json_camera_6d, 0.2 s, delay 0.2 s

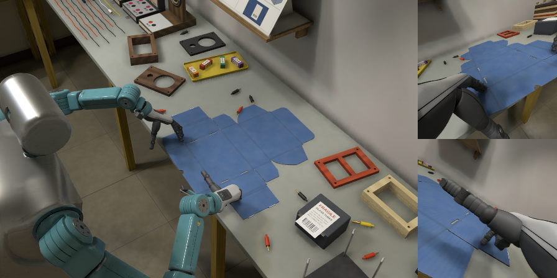R 77 205 1449, 19 41 89, 84 -54 7, 12, tips 123 19 42, 19 53 125, 5 40 64. L -156 12 1623, 11 93 35, -88 25 -40, 96, tips 15 12 123, 21 -106 124, 5 -108 125. Base. Camera 1969, -1 -70 -71
{"right": {"position": [0.077, 0.205, 1.449], "rotation": [-0.508, -0.737, 0.445, 0.840, -0.538, 0.068], "gripper": 0.012, "thumb": [0.123, 0.019, 0.042], "index": [0.019, 0.053, 0.125], "middle": [0.005, 0.040, 0.064]}, "left": {"position": [-0.156, 0.012, 1.623], "rotation": [0.457, 0.262, -0.850, -0.883, 0.249, -0.398], "gripper": 0.096, "thumb": [0.015, 0.012, 0.123], "index": [0.021, -0.106, 0.124], "middle": [0.005, -0.108, 0.125]}, "base": [0.000, 0.000, 0.000]}

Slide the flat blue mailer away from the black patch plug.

{"right": {"position": [0.050, 0.213, 1.451], "rotation": [-0.524, -0.728, 0.442, 0.833, -0.546, 0.089], "gripper": 0.011, "thumb": [0.123, 0.019, 0.042], "index": [0.022, 0.046, 0.121], "middle": [0.005, 0.040, 0.064]}, "left": {"position": [-0.191, 0.022, 1.619], "rotation": [0.481, 0.254, -0.839, -0.872, 0.241, -0.426], "gripper": 0.089, "thumb": [0.015, 0.012, 0.123], "index": [0.021, -0.106, 0.124], "middle": [0.003, -0.099, 0.126]}, "base": [0.000, 0.000, 0.000]}
